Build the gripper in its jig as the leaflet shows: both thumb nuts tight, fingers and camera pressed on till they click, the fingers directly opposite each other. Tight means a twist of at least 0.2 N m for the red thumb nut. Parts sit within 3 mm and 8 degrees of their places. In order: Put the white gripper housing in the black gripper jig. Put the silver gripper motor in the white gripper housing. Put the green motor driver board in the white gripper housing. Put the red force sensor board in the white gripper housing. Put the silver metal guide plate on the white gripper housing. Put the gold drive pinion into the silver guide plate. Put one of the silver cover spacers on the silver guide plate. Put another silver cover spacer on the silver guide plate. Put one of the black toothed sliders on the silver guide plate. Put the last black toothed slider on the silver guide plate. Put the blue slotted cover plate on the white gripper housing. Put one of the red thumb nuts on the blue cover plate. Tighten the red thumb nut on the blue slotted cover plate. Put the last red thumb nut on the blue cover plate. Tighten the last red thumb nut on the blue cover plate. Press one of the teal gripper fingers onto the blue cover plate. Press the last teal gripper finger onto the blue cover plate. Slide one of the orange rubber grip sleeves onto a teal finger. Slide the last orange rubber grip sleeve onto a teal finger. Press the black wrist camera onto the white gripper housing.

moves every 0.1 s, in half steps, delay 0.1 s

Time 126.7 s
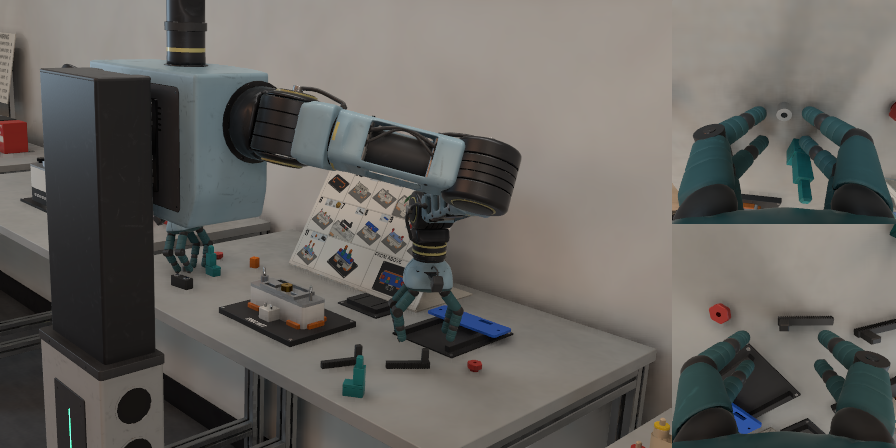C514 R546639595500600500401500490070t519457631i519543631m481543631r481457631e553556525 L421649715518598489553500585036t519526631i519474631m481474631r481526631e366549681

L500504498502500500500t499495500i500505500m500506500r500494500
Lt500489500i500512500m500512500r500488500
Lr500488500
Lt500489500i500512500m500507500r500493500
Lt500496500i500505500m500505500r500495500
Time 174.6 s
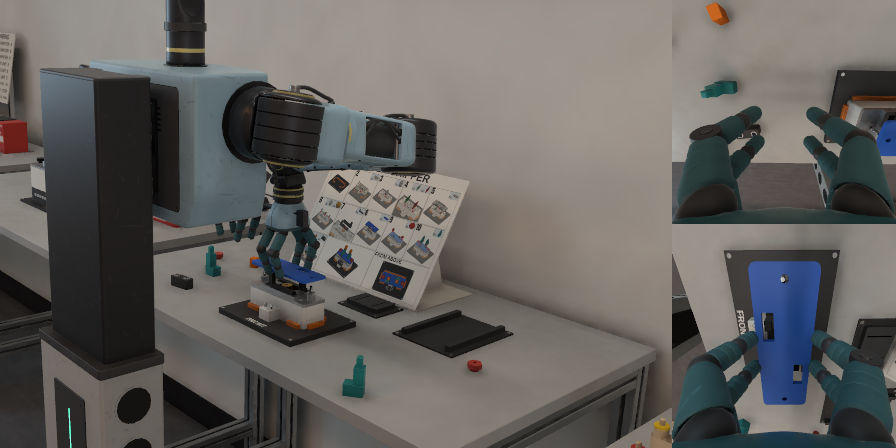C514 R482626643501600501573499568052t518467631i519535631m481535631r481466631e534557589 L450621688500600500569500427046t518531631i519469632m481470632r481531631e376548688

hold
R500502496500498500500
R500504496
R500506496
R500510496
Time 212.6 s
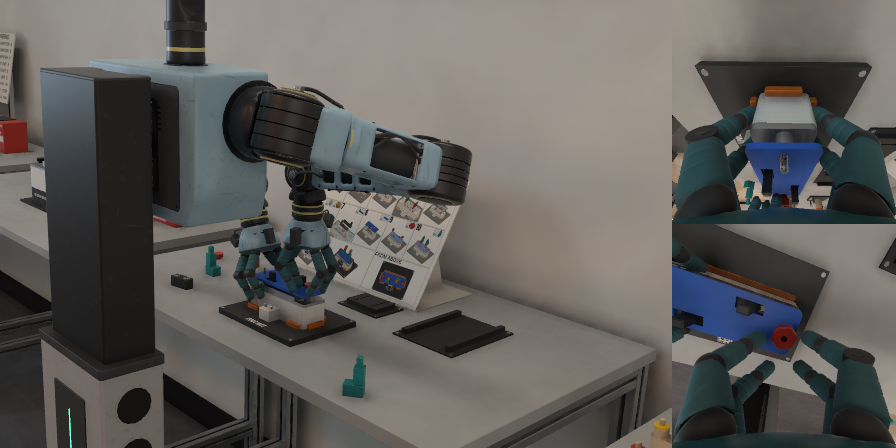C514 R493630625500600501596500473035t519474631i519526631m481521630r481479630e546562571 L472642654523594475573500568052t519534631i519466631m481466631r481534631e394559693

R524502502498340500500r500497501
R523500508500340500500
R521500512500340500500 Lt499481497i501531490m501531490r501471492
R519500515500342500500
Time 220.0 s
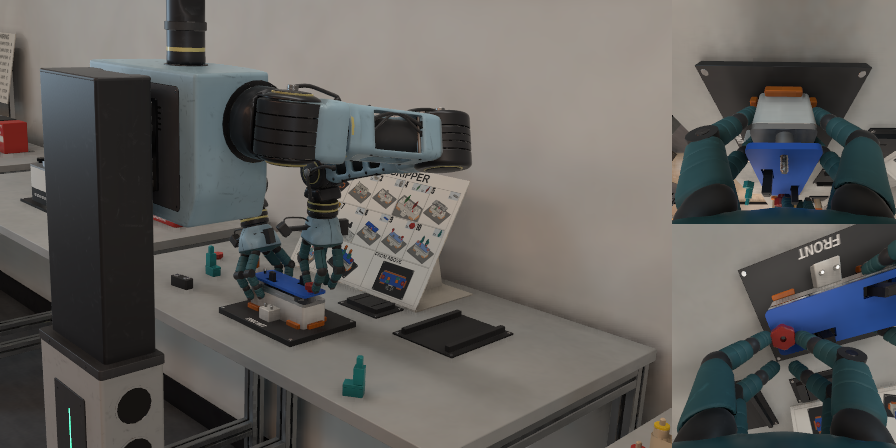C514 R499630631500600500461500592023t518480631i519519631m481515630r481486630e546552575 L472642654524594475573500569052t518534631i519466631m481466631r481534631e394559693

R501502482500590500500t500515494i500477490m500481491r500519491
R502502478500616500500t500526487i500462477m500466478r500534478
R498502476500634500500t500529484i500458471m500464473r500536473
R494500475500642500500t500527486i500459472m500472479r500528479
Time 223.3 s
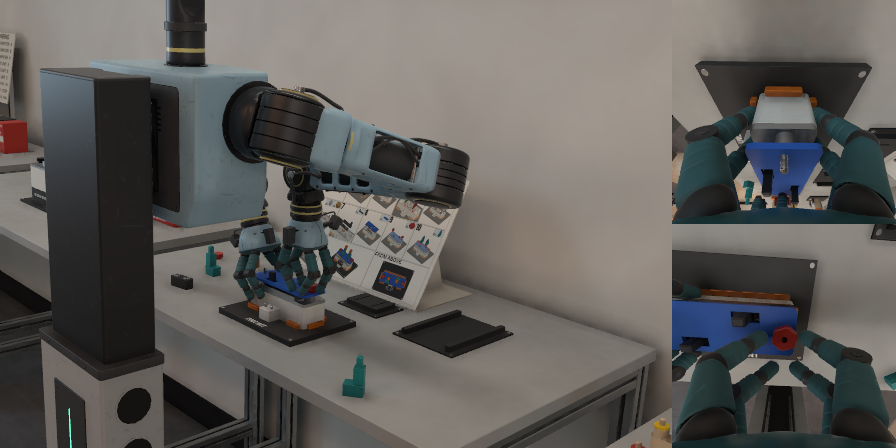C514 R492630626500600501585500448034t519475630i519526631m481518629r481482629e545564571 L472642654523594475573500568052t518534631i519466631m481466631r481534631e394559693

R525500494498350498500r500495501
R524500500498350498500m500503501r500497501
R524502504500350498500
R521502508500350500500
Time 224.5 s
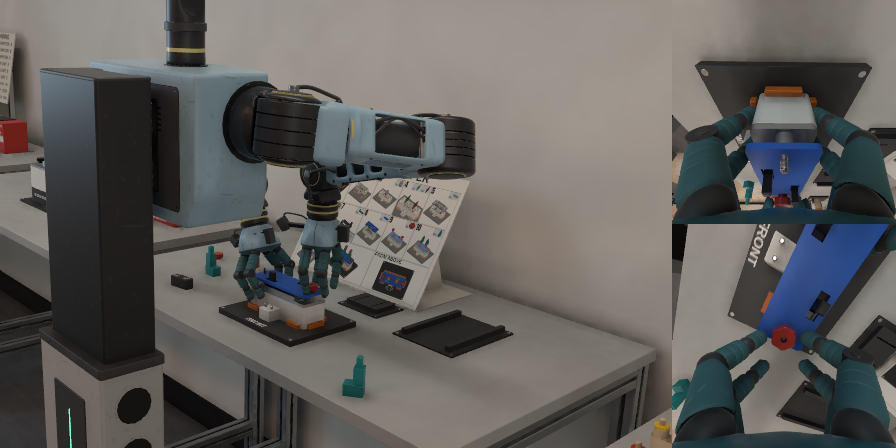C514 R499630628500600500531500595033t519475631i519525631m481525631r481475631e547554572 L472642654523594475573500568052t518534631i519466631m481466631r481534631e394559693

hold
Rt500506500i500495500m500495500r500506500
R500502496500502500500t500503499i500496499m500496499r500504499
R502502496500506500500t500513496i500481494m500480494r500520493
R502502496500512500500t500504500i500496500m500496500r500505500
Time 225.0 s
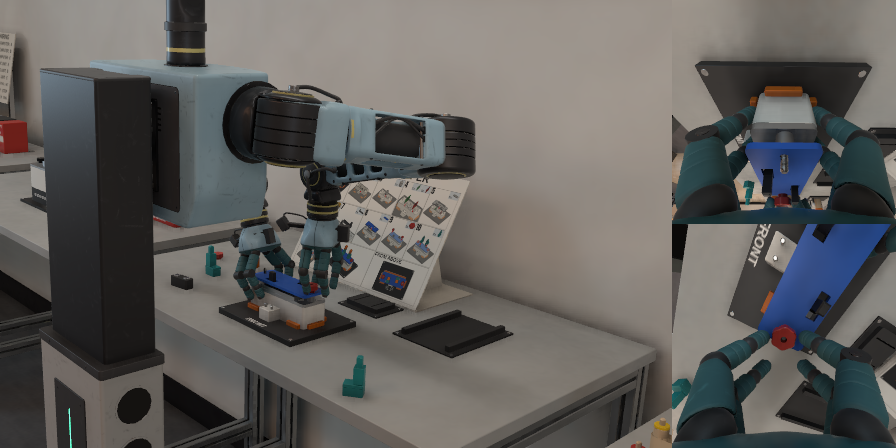C514 R499630628500600501531499595027t519479631i519522631m481522631r481478631e547554572 L472642654524594475573500568052t519534631i519466631m481466631r481534631e394559693

R500502496500520500500t500498501i500503501m500498501
R499500492500538500500t500498501i500501501m500503503r500497503
R495502490500558500500t500512496i500481493m500484494r500515494
R491502487500588500500t499525489i500464481m500467481r500533481
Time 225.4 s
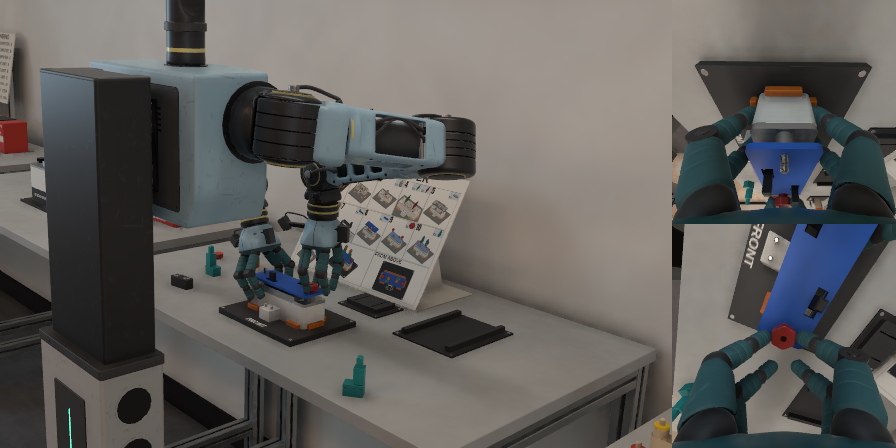C514 R499630627500600500543500590025t519479631i519520631m481516631r481484631e547555572 L472642654524594475573500568052t519534631i519466631m481466631r481534631e394559693

R487502485500612500500t499531483i500457471m500461470r500539470
R483500485500630500500t500527486i500460474m500472479r500528479
R481502487500638500500i500461476m500473481r500527481
R479500490500642500500t501525488i500462477m500475483r500525483
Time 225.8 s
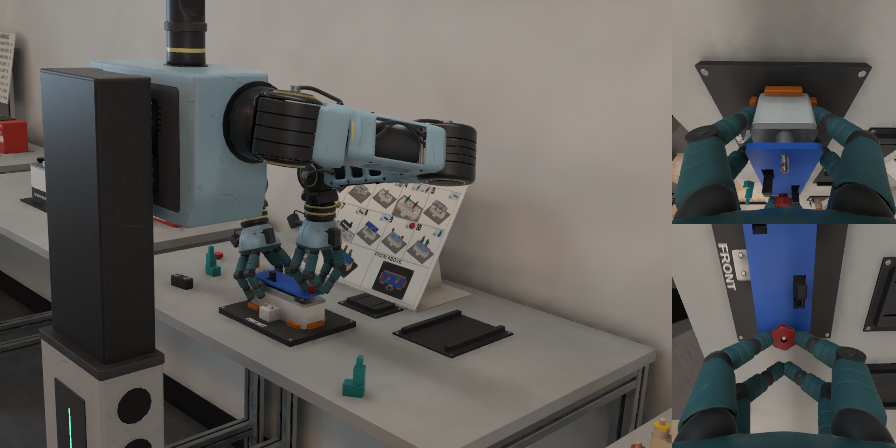C514 R497630625500600500586500552018t518483630i519517630m481505626r481495626e547558571 L472642654524594475573500568052t519534631i519466631m481466631r481534631e394559693

R476502494500642500500t500524488i500463478
R476502500502644500500t500524489i500464479m500476484r500524484
R478502502502640500500t500523489
R481500507502626500500i500465480m500477485r500523485
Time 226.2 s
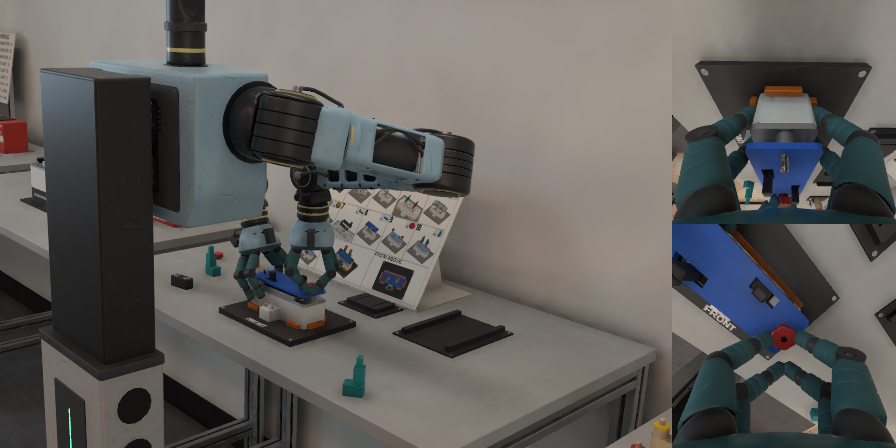C514 R494630625500600500599500488018t518483630i519518630m481505627r481495626e546562571 L472642654524594475573500568052t519534631i519466631m481466631r481534631e394559693

R485500507500606500500t500523490
R490500505500570500500
R494500502500538500500
hold
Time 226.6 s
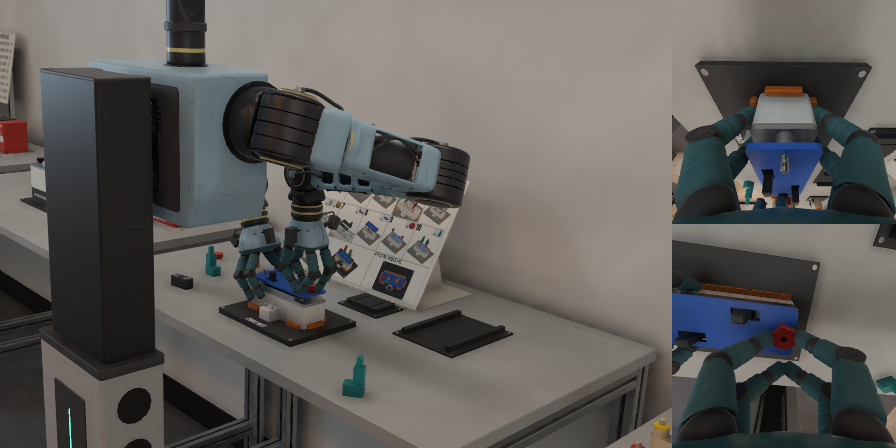C514 R491630626500600500573499431018t518483630i519518630m481505627r481495627e544566572 L472642654524594475573500568052t519534631i519466631m481466631r481534631e394559693

Rt500522490i499466481m500478486r500522486
hold
hold
Rt500521491i499467482m500479487r500521487
Ri499467482
Ri499467482
Ri499467482
Ri499467482
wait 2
R502500494502474500500t500511496i499482493m500489494r500511494
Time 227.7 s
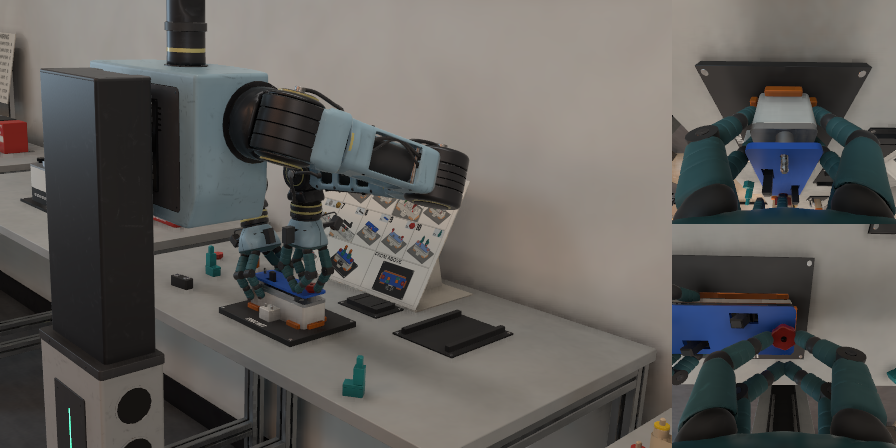C514 R491630626500600500570500429018t518483630i519518630m481505627r481495627e544566572 L472642654524594475573500568052t519534631i519466631m481466631r481534631e394559693

R507500492502444500500t500501500i500501500m500500499r500500499
R513500489500404500500t500498500i500502500m500502500r500498500
R517500489500374500500t500496500i500504500m500504500r500496500
R523502492500354500500t500493500i500505500m500511502r500488502
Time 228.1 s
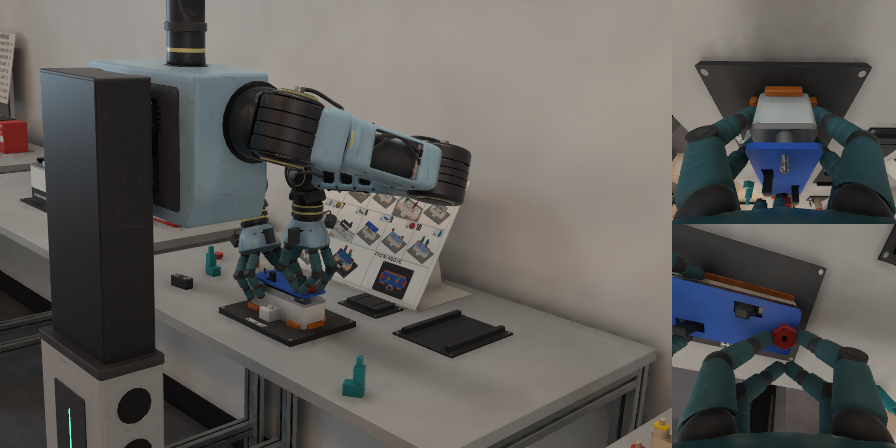C514 R492630625500600500592500462024t518480630i519521631m481508627r481492627e545563571 L472642654524594475573500568052t519534631i519466631m481466631r481534631e394559693

R524502496500346500500t500492501i500506500m500514503r500486503
R526502502500342500500t500497501i500503500m500513503r500487503
R524500506500340500500m500509502r500491502
R521500510500340500500m500506501r500494501
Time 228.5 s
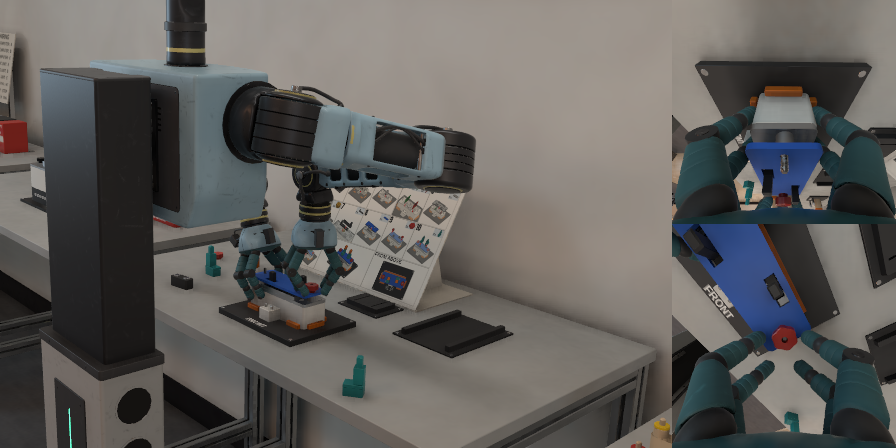C514 R496630625500600500590500543034t518475631i519526631m481521630r481479630e547558571 L472642654524594475573500568052t519534631i519466631m481466631r481534631e394559693

R519500515500340500500r500496501
R515502519500340500500m500502501
R510502521500342500500
R504500520500358500500
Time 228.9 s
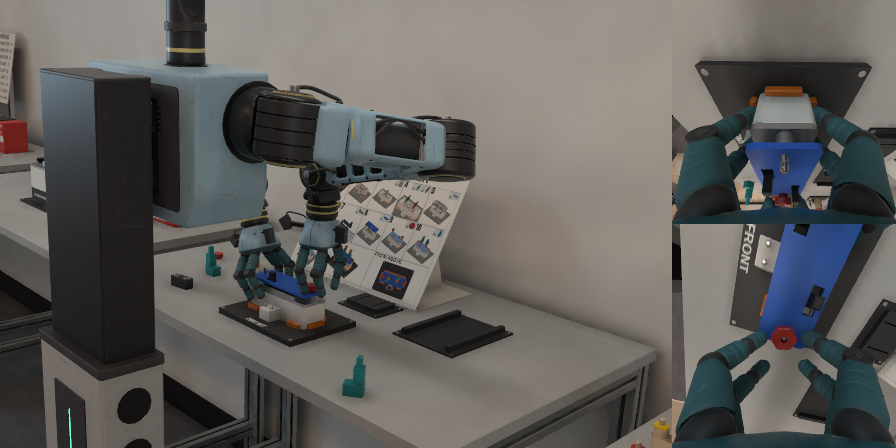C514 R499630628500600500537500593034t518475631i519526631m481524631r481475631e547555572 L472642654524594475573500568052t519534631i519466631m481466631r481534631e394559693

R501500516500382500500
R499500510500422500500
hold
R500502500500482500500
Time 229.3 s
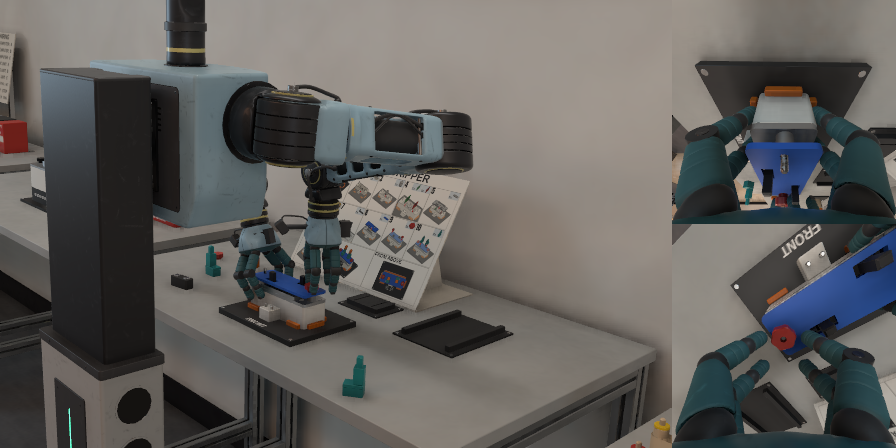C514 R499630631500600500477500597034t518475631i519526631m481525631r481475631e546553575 L472642654524594475573500568052t519534631i519466631m481466631r481534631e394559693

hold
hold
hold
R500502496500504500500t500506500i500495500m500495500r500506500
R500504496500508498500t500510500i500489500r500510500
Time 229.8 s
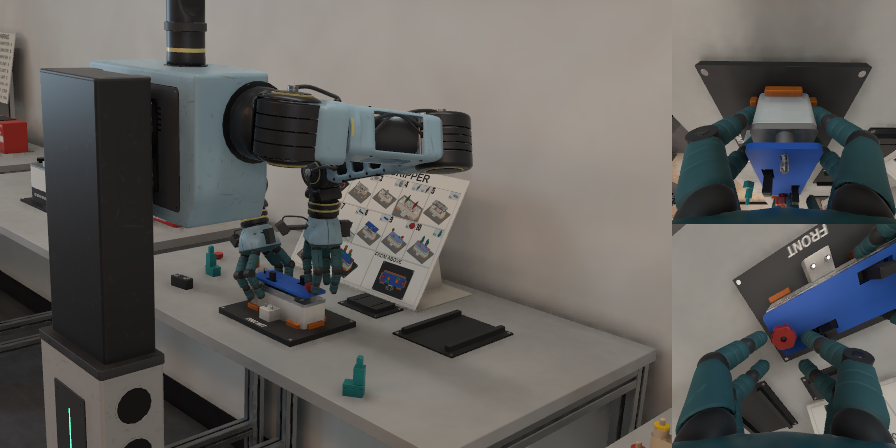C514 R499630631500600500473500596033t518475631i519526631m481525631r481475631e546553575 L472642654524594475573500568052t519534631i519466631m481466631r481534631e394559693

R500504494500514498500t500505500m500495500r500505500
R500502494500520500500t500503500i500496500m500495500r500505500
R501502492502538500500t500500499i500501500m500495500r500503500
R501502488502558500500t500507498i500490497m500492498r500508498
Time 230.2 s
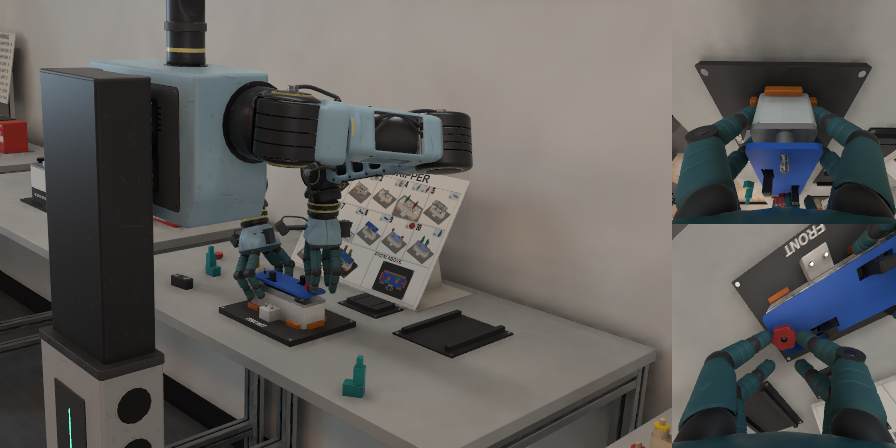C514 R499630630500600500480500598022t518481632i519520632m481519631r481482631e546553574 L472642654524594475573500568052t519534631i519466631m481466631r481534631e394559693

R499502484502586500500t500518493i500473488m500477489r500524489
R496502480500610500500t500527487i500461477m500466478r500534478
R492502479500628500500m500472482r500528482
R490502479500636500500t501523489i500465481m500480488r500519488
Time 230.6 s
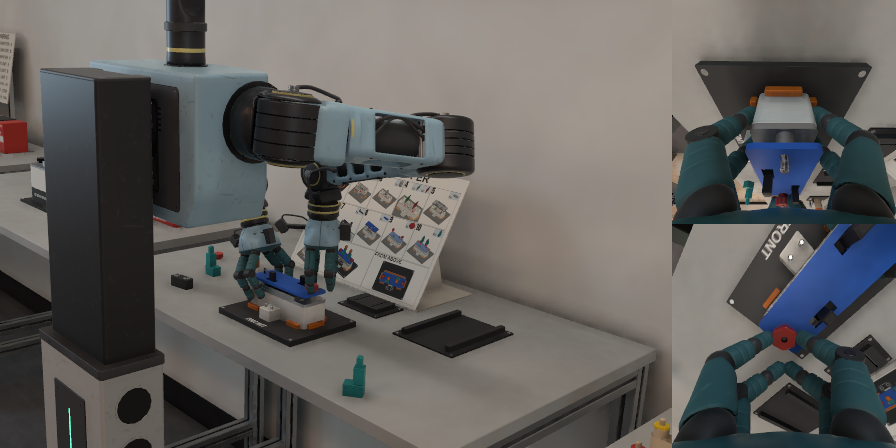C514 R499630629500600500517500599019t518483631i519518631m481506627r481495626e547554573 L472642654524594475573500568052t519534631i519466631m481466631r481534631e394559693

R485502481500640500500t501521491i500468483m500483490r500517490
R483502483500640500500t501520492i500469485m500485492r500515492
R481502487500642500500t500519492i500470485r500514492
R479502490502642500500t500518493i500471486m500486493r500514493
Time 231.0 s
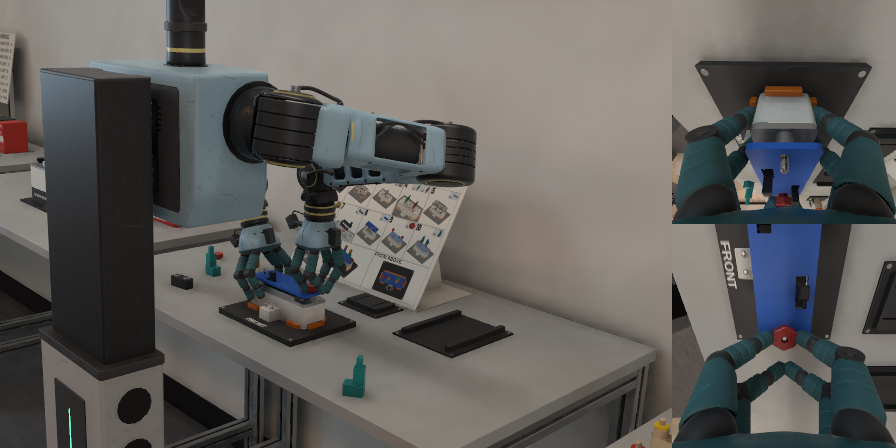C514 R497630625501600500584500554018t519483631i519518631m481506627r481495627e547559571 L472642654524594475573500568052t519534631i519466631m481466631r481534631e394559693

R478502494502642500500i500472487m500487493r500513493e494520502
R478502498502638500500t500517493i500473487r500512493
R480502500500624500500i500473488m500488494r500511494
R484502503500604500500t500516494i500474488m500489494
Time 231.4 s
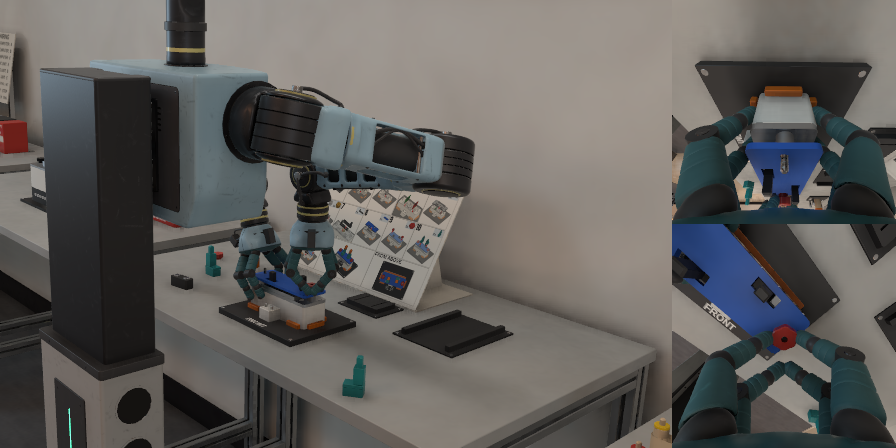C514 R494630625500600500600500491019t519483631i519518631m481506627r481495627e546561571 L472642654524594475573500568052t519534631i519466631m481466631r481534631e394559693

R490502501500570500500i500474489m500489495
Ri500475489r500510495
Rm500490495
hold
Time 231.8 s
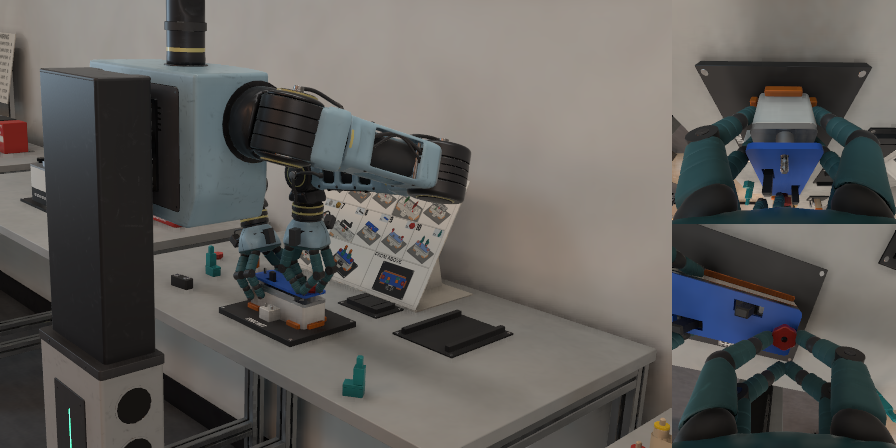C514 R492630626501600500585499447019t518483631i519518631m481506627r481495627e545564572 L472642654524594475573500568052t519534631i519466631m481466631r481534631e394559693

Rt500515494r500509495
hold
R500502496500496500500t500511496i500482493m500493497r500507497
R502502494500476500500t500504499i500494498m500498499r500502499
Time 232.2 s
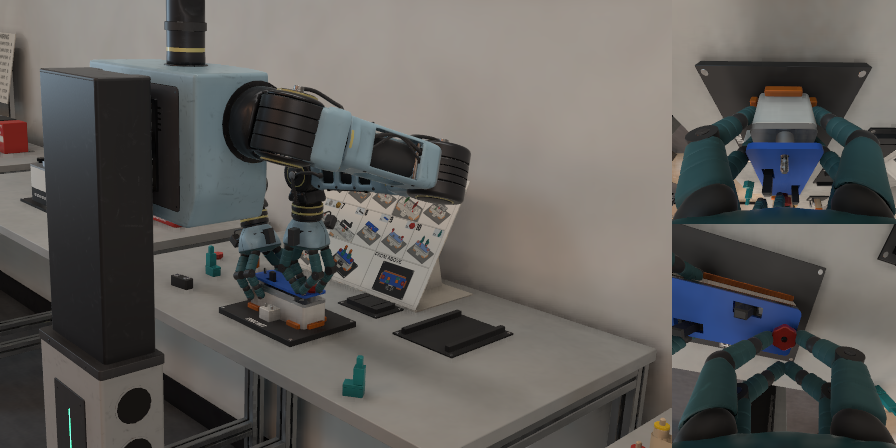C514 R492630626501600500584499446019t518483631i519518631m481506627r481495627e545564572 L472642654524594475573500568052t519534631i519466631m481466631r481534631e394559693

R507502492500448500500t500499500i500501500m500501500r500499500
R513502493500412500500t500497500i500503500m500503500r500497500
R519502493500382500500t500495500i500505500m500505500r500495500
R522500498500362500500t500492500i500507500m500512502r500486502
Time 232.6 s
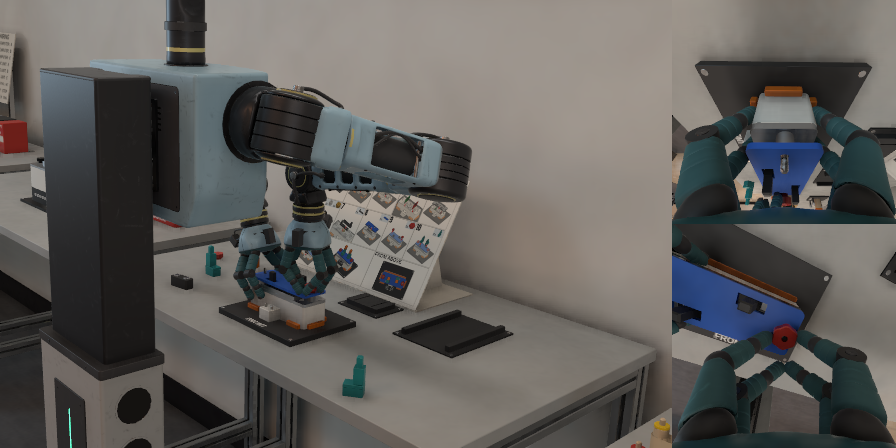C514 R493630625501600500594499466023t518481631i519521631m481508628r481493627e545563572 L472642654524594475573500568052t519534631i519466631m481466631r481534631e394559693

R524500500500354500500t500495500i500505500m500513503r500485503
R524500506500350500500t500498500i500502500m500512503r500487503
R521502510500350500500m500508502r500492502
R519502513498348500500
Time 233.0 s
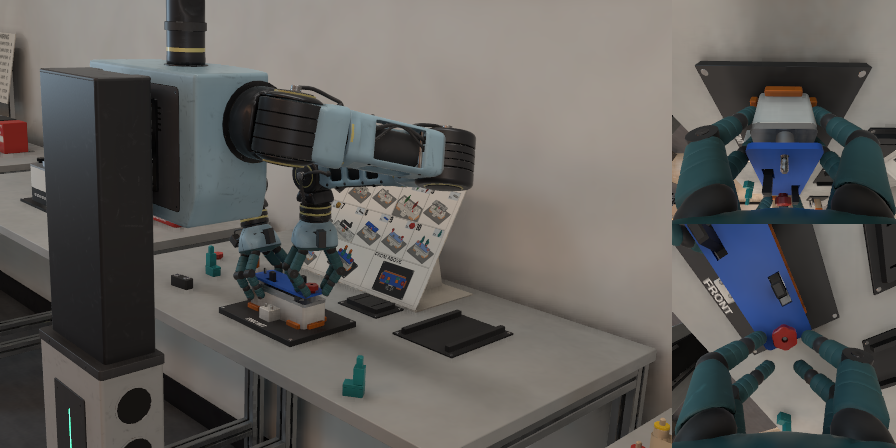C514 R497630625501600500588499548035t518475631i519526631m481521630r481479630e547557571 L472642654524594475573500568052t519534631i519466631m481466631r481534631e394559693

R515502515498348500500
R511500519500348500500r500498500
R506500521500352500500m500501500 Li501531490m501531491r501471493
R503500518500368500500
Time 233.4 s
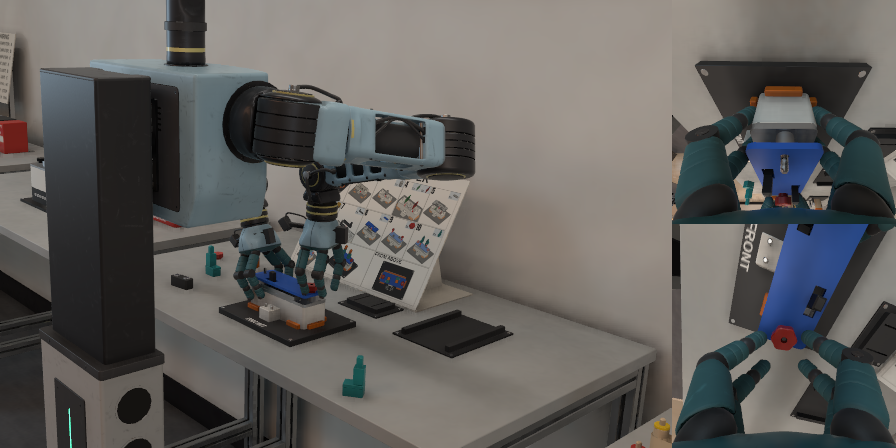C514 R499630628500600500525500597034t518475631i519526631m481524631r481476631e547554573 L472642654524594475573500568052t519534631i519466631m481466631r481534631e394559693

R499500516500390500500
R497502510500426500500
R500502504500458500500
R500502500
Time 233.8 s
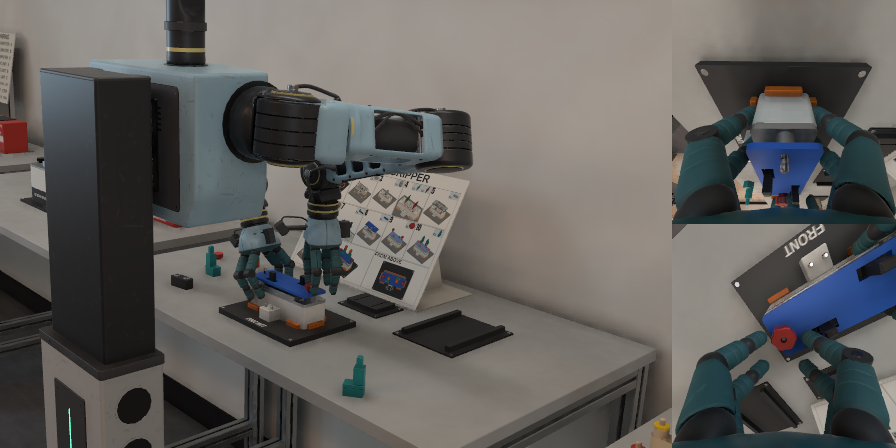C514 R499630631500600500469500595034t518475631i519526631m481525631r481475631e546552575 L472642654524594475573500568052t519534631i519466631m481466631r481534631e394559693

hold
hold
hold
R498502500500492500500t500506500i500493500m500494500r500505500
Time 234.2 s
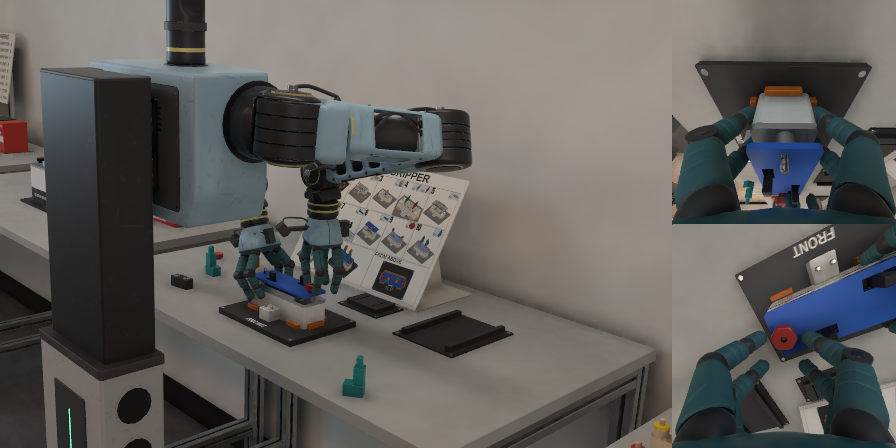C514 R499630631500600500465500594034t518475631i519526631m481525631r481475631e546552576 L472642654524594475573500568052t519534631i519466631m481466631r481534631e394559693

R498502500500486500500t500512500i500487500m500488500r500511500 Li501531490m501530490r501471492
R498500500500486500500t500512500i500487500m500488500r500511500
Rt500505500i500492500m500489500r500511500
Rt500498499i500499499m500495500r500505500 Li501531490m501530490r501471492
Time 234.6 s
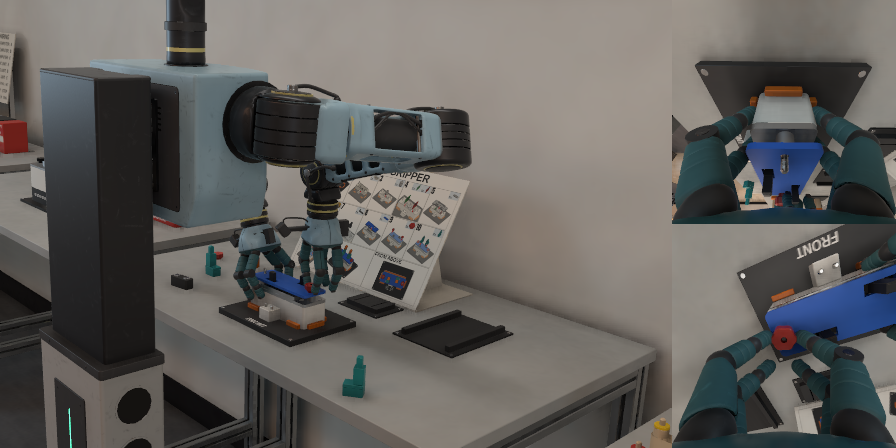C514 R499630631500600500459500591021t518481632i519519633m481514631r481485631e545552576 L472642654524594475573500568052t519534631i519466631m481466631r481534631e394559693

R500502498m500497500r500504500 Lt499481496i501531490m501530491r501471492
Rt500515494i500478491m500485493r500514493 Li501531490m501530491r501471492
R500502496500504500500t500528488i500462480m500470481r500530482 Li501531490m501530490r501471492
R500502494500520500500t500535481i500453466m500462468r500538469 Li501531490m501530490r501471492
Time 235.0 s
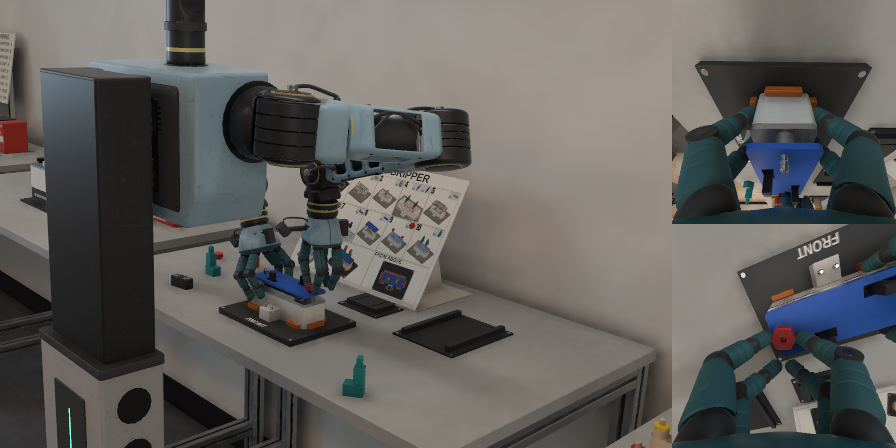C514 R499630631500600500459500591019t518482631i519518632m481505628r481494628e545552576 L472642654524594475573500569052t518534631i519466631m481466631r481534631e394559693

R503502492500540500500i500453466m500467472r500533473 Li501531490m501530490r501471492
R501502490500554500500 Li501531490m501531491r501471492
R501500488500562500500
R501502488500566500500
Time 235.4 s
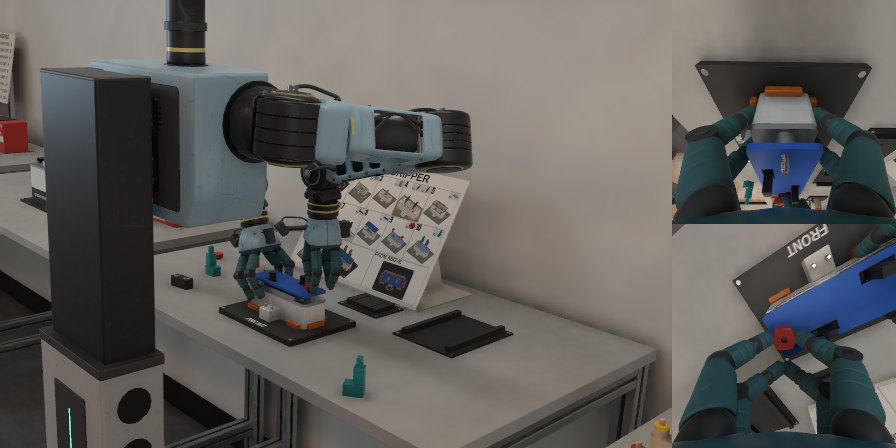C514 R499630630500600500477500597018t518483631i519518632m481504628r481495628e546552575 L472642654524594475573500569052t518534631i519466631m481466631r481534631e394559693

R499502488500566500500
R499502488500568500500
R497500488502568500500
R497500488502568500500
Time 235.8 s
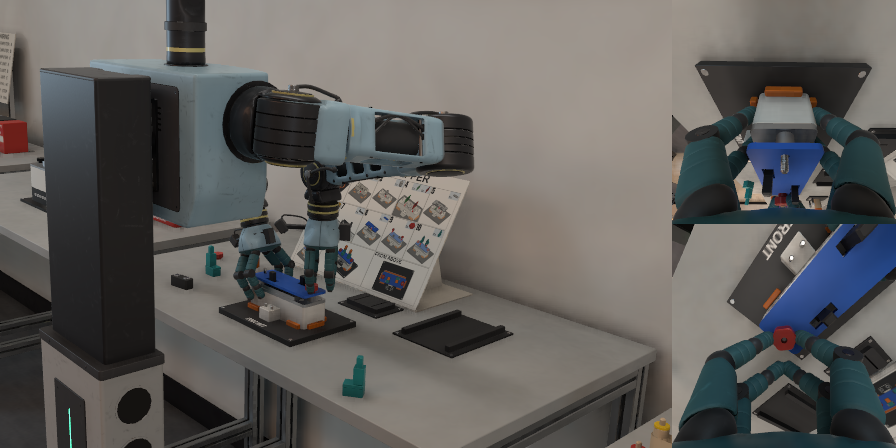C514 R499630629500600500513500599018t518483630i519518632m481504628r481495628e546553574 L472642654524594475573500569052t518534631i519466631m481466631r481534631e394559692

R495502488500566500500
R495502488500566500500
R493502487500566500500
R493502489500568500500
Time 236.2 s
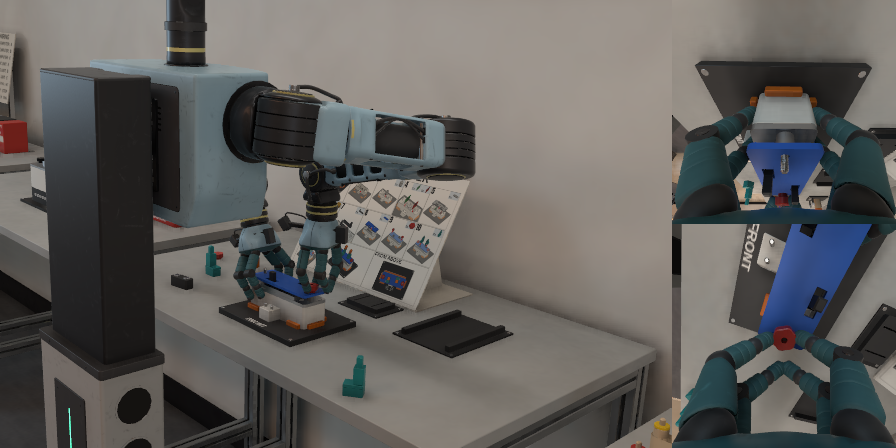C514 R498630627500600500551500586018t518483630i519518632m481504628r481495628e547555572 L472642654524594475573500569052t518534631i519466631m481466631r481534631e394559693

R491502489500568500500
R491500491500568500500
R491500491500564500500
R494502494500548500500
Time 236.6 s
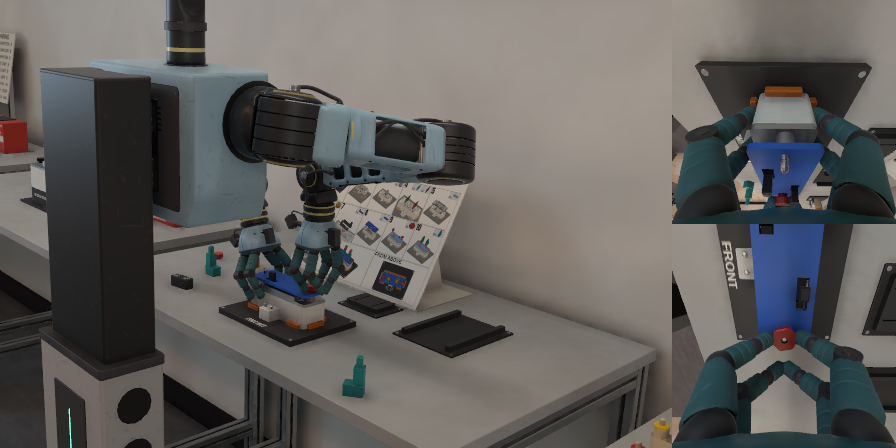C514 R497630626501600500578500563018t517483630i519518632m481504628r481495628e547557572 L472642654524594475573500568052t518534631i519466631m481466631r481534631e394559693

R496502496
hold
hold
hold
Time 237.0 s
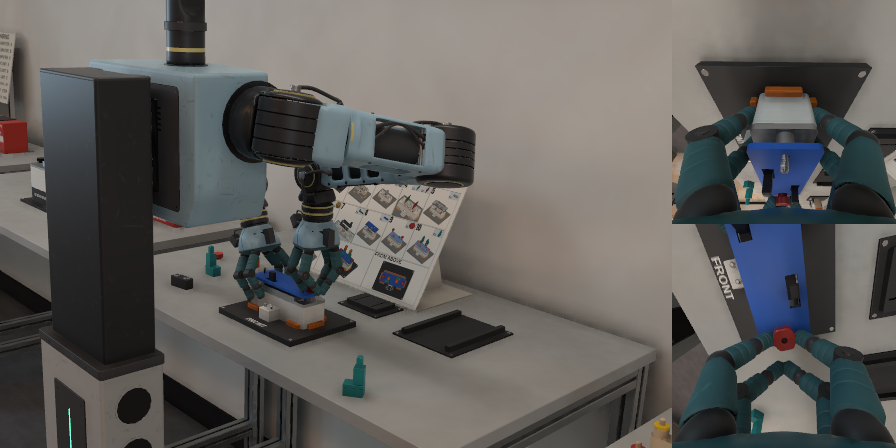C514 R496630626501600500584500554018t517483630i519518632m481504628r481495628e547558571 L472642654524594475573500568052t518534631i519466631m481466631r481534631e394559693

hold
Rt501517493i499472487m500481488r500518489
Rt501500500i500499500m500499500r500499500
R500502498500500500500t500498500i500502500m500502500r500498500
R500502498500498500500t500496500i500504500m500504500r500496500
Rt500491500i500508499m500514501r500488501
Rt501490500m500516502r500486502
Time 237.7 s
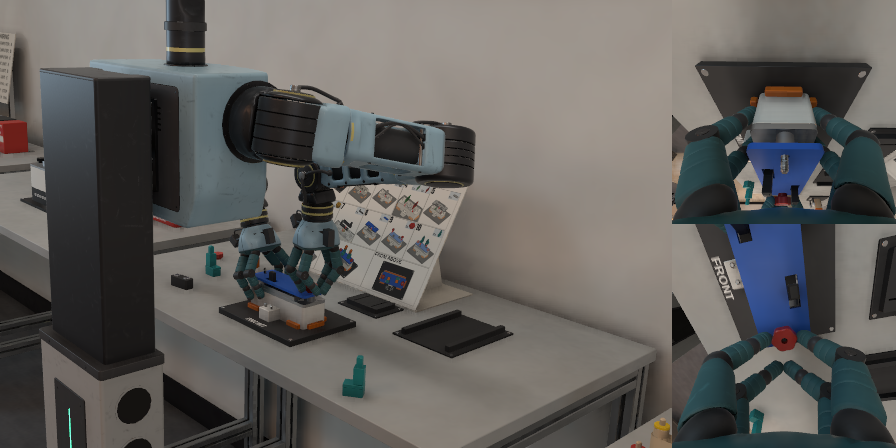C514 R496630626501600500584500554027t517478631i519522632m481509628r481489628e547558571 L472642654524594475573500568052t518534631i519466631m481466631r481534631e394559693

Rt501495500i500504499m500514502r500487502
Rt501501500i500500499m500509501
Rm500505501r500495501
Ri500499500m500503501
